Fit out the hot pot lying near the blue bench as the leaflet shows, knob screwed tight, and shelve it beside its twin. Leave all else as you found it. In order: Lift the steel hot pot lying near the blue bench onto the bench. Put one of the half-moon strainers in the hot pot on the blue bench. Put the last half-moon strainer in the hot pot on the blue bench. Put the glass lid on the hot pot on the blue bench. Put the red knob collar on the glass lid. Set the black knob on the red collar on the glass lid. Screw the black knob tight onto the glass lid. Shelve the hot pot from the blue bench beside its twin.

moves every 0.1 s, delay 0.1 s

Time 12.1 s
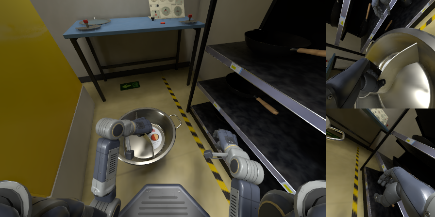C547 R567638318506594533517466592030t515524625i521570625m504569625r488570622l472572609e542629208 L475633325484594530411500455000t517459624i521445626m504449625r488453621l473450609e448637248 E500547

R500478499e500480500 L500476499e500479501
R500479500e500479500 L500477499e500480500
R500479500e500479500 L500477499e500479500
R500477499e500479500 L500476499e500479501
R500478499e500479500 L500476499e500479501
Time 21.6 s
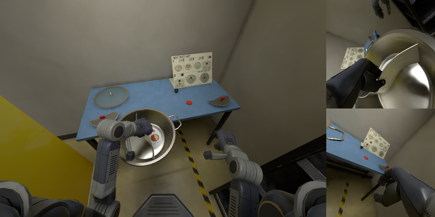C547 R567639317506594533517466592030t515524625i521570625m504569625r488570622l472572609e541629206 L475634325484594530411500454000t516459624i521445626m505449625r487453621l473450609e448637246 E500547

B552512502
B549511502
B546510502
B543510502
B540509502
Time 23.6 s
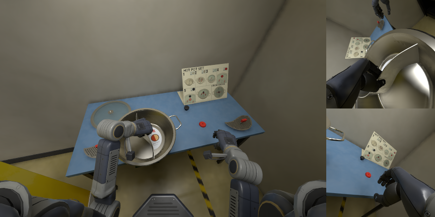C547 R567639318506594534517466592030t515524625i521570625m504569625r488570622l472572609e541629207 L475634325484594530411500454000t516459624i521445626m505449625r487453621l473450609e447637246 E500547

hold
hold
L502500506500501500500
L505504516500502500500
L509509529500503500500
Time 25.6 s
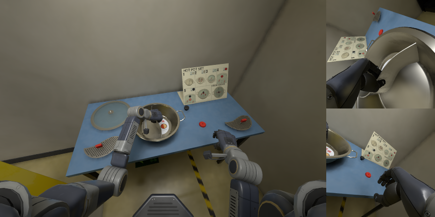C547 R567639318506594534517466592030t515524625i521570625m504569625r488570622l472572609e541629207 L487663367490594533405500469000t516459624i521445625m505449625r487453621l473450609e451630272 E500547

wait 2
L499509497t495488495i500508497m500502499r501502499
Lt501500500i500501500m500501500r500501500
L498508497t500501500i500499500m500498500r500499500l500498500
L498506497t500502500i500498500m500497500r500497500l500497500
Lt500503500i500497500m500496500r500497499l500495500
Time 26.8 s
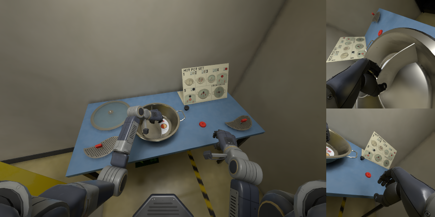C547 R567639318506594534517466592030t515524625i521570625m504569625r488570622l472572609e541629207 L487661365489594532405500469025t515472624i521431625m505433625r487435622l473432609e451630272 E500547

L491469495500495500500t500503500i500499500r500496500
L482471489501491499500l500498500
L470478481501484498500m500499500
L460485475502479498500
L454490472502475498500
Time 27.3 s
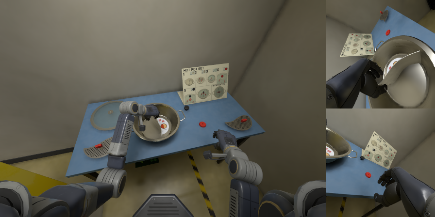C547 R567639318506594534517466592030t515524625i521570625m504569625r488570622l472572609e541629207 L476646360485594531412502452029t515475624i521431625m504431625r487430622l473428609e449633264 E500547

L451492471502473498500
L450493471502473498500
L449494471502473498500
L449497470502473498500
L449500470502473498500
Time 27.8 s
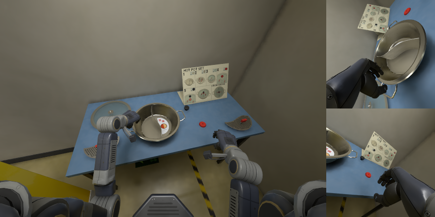C547 R567639318506594534517466592030t515524625i521570625m504569625r488570622l472572609e541629207 L448642344475594525447509415030t515475624i521430625m504430625r487430622l473428609e447637244 E500547

L449504471502473498500
L449506471502473498500
L449507471502473498500
L450508471502473498500
L454507473502475499500
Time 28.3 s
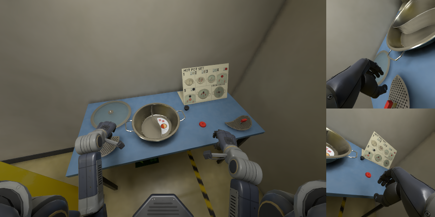C547 R567639318506594534517466592030t515524625i521570625m504569625r488570622l472572609e541629207 L420645327470594514497514401030t515475624i521430625m504430625r487430622l473428609e449636227 E500547

L460506477501479499500
L471504483501485499500
L482503489501490500500
L492501495
L498500498500499500500
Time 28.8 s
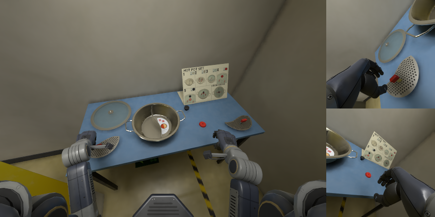C547 R567639318506594534517466592030t515524625i521570625m504569625r488570622l472572609e542629207 L403648317468595507528516405030t515475624i521430625m504430625r487430622l473428609e451635223 E500547

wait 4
L501499499
hold
hold
hold
L501504502500499500500t500497500i500502500m500501500r500502500l500502500
L502510506t500493498i500504499m500502499
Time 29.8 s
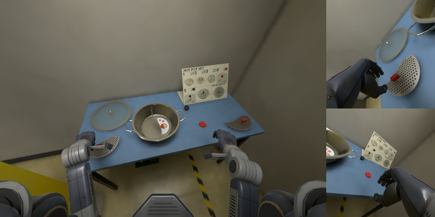C547 R567639318506594534517466592030t515524625i521570625m504569625r488570622l472572609e541629207 L403648317468595507528516405030t515475624i521431625m504431625r487430622l473428609e451635223 E500547

L503517510500498501500t500498500i500501500m500501500
L503522512t500501500i500500501m500501500
L503522508501498501500i500499500
L501519503
L501515500
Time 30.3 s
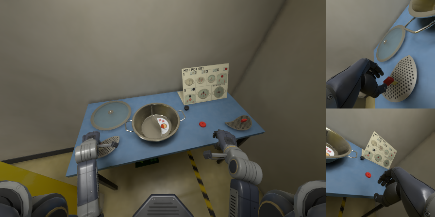C547 R567639318506594534517466592030t515524625i521570625m504569625r488570622l472572609e542629207 L404659322467594506531517407026t515473624i521432625m504432625r487432622l472430609e450635223 E500547

L501509499t500498500i500504500m500504500r500504500l500504500
L500504499t500497500m500505500r500505500l500505500
L500502499i500504500m500505500r500505500l500506500
Lt500497500i500504500m500505500r500505500l500506500
L500500500i500504500m500505500r500505500l500506500
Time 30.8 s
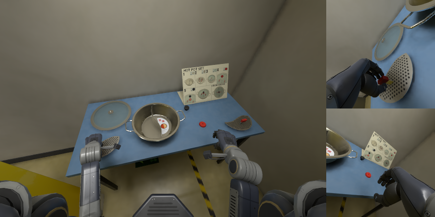C547 R567639318506594534517466592030t515524625i521570625m504569625r488570622l472572609e541629207 L405663322467594506531517407018t515470624i521437625m504437625r487438622l472436610e451635222 E500547

L500501499t500497500i500504500m501500500r500505500l500506500
L500501499t500497500i500504500m500498500r500505500l500506500
Lt500497500i500504500r500505500l500506500
Lt499500500i500501500m500501500r500502500l501500500
Lt500495499i500502499m500503499
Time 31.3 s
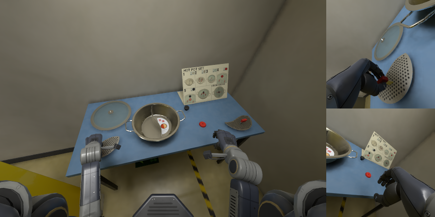C547 R567639318506594534517466592030t515524625i521570625m504569625r488570622l472572609e541629207 L404663322467594506531517407013t515468624i521441626m504438625r487445622l472446610e450635222 E500547

Lt501491497i500505498m500504499
L500499499t501489497m500503499
L500496499t501489497i499507498m500504499r500501500l500501500
L500490499
L501482500500502500500m500505499
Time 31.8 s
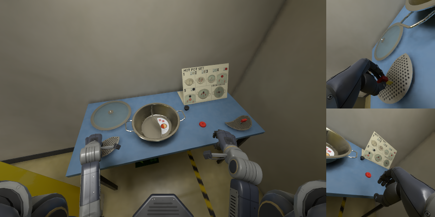C547 R567639318506594534517466592030t515524625i521570625m504569625r488570622l472572609e542629207 L404661322467594506531517407010t515466624i521441626m504440625r487446622l473444610e451635222 E500547

L502475500500504500500r500501500l500501500
L504468500500507500500
L507463501500512500500
L509461502500516500500
L511461501500519500500
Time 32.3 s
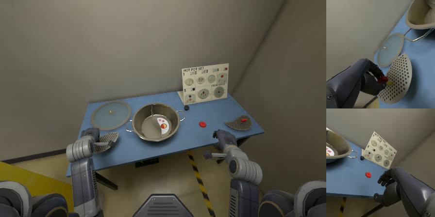C547 R567639318506594534517466592030t515524625i521570625m504569625r488570622l472572609e542629207 L407644323468594512514517402010t516466624i521442626m504441626r487447622l473445610e450637229 E500547

L512461502500520500500
L513462503500520500500
L516467507500520500500
L519473512500520500500
L523481517500519500500
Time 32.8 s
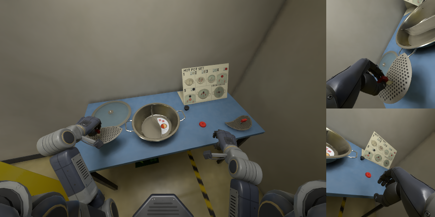C547 R567639318506594534517466592030t515524625i521570625m504569625r488570622l472572609e542629207 L416625328475594523475517405010t516466624i521442626m504441626r487447622l473445610e447637248 E500547

L528487520500519500500
L531494521500520499500
L532500520500520499500
L533505520500520500500
L533507519500520500500
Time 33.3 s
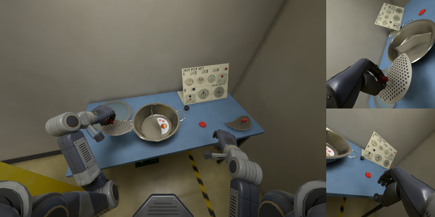C547 R567639318506594534517466592030t515524625i521570625m504569625r488570622l472572609e541629207 L433623340485594530441516421010t516466624i521442626m504441626r487447622l473445610e444635259 E500547

L533508519500519500500
L534508519500520500500
L533508519501520499500
L533508520501520499500
L533508520500520500500e504492520
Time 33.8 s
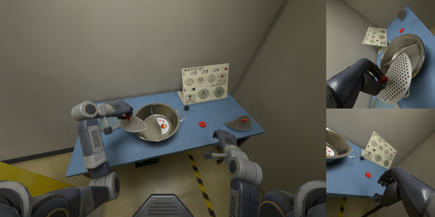C547 R567639318506594534517466592030t515524625i521570625m504569625r488570622l472572609e541629207 L452629352498594533416517449010t516466624i521442626m504441626r487447622l473445610e444632267 E500547

L533508519500519500500
L531507518501518499500
L527506516501516499500
L520504511500512500500
L512502506500508500500
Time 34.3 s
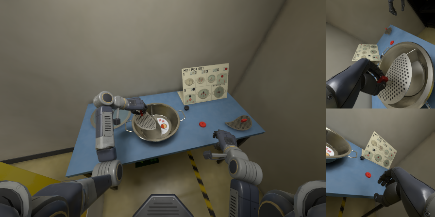C547 R567639317506594534517466592030t515524625i521570625m504569625r488570622l472572609e541629206 L468633361509594532404517478010t516466624i521442626m504441626r487447622l473445610e446627278 E500547

L505500502
hold
L500499498
hold
Lt499490497
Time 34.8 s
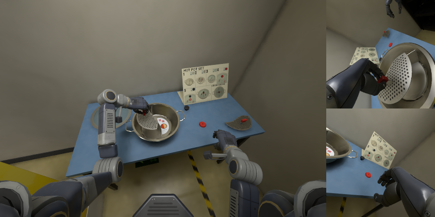C547 R567639318506594534517466592030t515524625i521570625m504569625r488570622l472572609e541629207 L470633362510594532403517481010t516466624i521442626m504441626r487447622l473445610e446626279 E500547

hold
L500502499
L501506498500501500500
L501513498
L501521498500501500500
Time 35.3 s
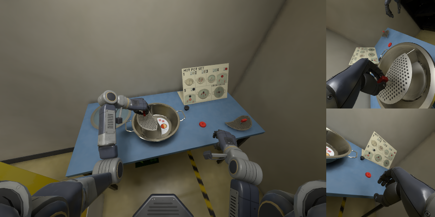C547 R567639318506594534517466592030t515524625i521570625m504569625r488570622l472572609e541629207 L470637362510594532403517482010t515466624i521442626m504441626r487447622l473445610e446627278 E500547

L501525499
L502525499
L503524499
L503524499
L503522500
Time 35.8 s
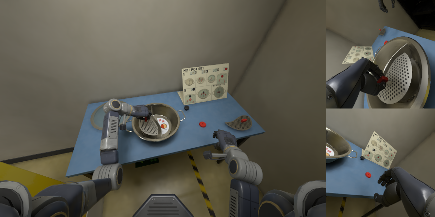C547 R567639318506594534517466592030t515524625i521570625m504569625r488570622l472572609e541629207 L471651362511594531403517482010t515466624i521442626m504441626r487447622l473445610e446629273 E500547

L503522500
L503519500
L502515499
L502510499
L501506499
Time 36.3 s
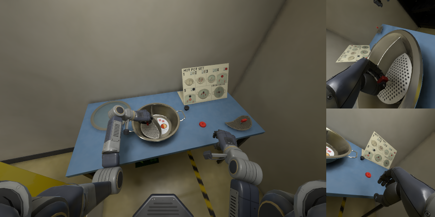C547 R567639318506594534517466592030t515524625i521570625m504569625r488570622l472572609e541629207 L472661362510594531403517482010t515466624i521442626m504441626r487447622l473445610e447630271 E500547

L501502499
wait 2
Lt500492498i500505498m500503498
Lt500497499i500502499m500501499
L500498499t500501500i500499500m500499500r500499500l500499500
L499497499t500502500i500498500m500498500r500497500l500497500
L499494499t500503500i500497500m500497500r500496500l500496500
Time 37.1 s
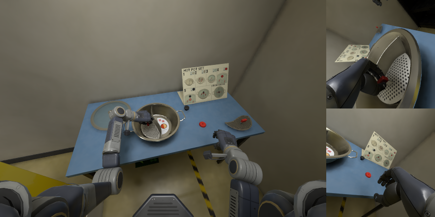C547 R567639318506594534517466592030t515524625i521570625m504569625r488570622l472572609e541629207 L473662362511594532403517482013t515468624i521440626m504439626r487446622l473444610e447630271 E500547

L500489499t500504500i500496500m500496500r500495500l500495500
L500481499t500505500i500493500m500493500r500488500l501491500
L500475499m500495500r500491500
L500472499r500493500l500493500
L500473499l499495500
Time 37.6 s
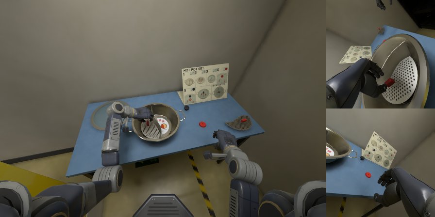C547 R567639318506594534517466592030t515524625i521570625m504569625r488570622l472572609e541629207 L473651362511594532403517482026t515473624i521433625m504432625r487434622l474433610e447629273 E500547

L500479499
L500487499
L500493500
hold
L500500499
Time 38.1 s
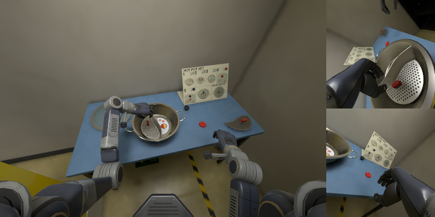C547 R567639318506594534517466592030t515524625i521570625m504569625r488570622l472572609e541629207 L473644362510594532403517482026t515474624i521432625m504432625r487432622l473430610e446628275 E500547

hold
hold
hold
B503497500
B512490501
B525480502
